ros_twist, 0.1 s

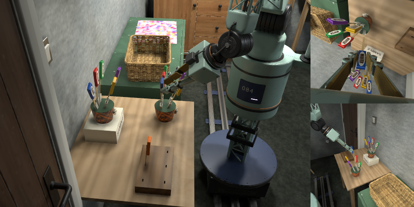R 547 -265 1036, -4 -70 -71, 84 36 -40, 31. Base. Camera 1433 158 1687, -70 -38 -61, -48 88 1

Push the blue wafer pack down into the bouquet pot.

twist: {linear: {x: -0.016, y: -0.004, z: -0.036}, angular: {x: 0.00, y: 0.00, z: 0.00}}
gripper: {position: 0.030}
cmd_vel: {linear: {x: 0.000, y: 0.000}, angular: {z: 0.00}}
